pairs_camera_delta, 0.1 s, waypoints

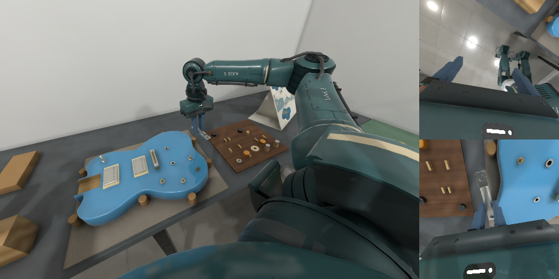R -44 -43 556, 0 78 63, -78 39 -48, 17. L -440 162 -71, 0 78 63, 73 -43 53, 110. Base. Head -43 39. Camera 419, 0 -78 -63

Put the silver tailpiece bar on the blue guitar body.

R: position x=-49 y=+22 z=-26 rotation rx=-0.1 ry=+0.6 rz=+0.6 grip=-17 | L: position x=+0 y=+1 z=+0 | base forward=+0 left=+0 turn_left=+0.0 | head pan=+0.8 tilt=-0.1
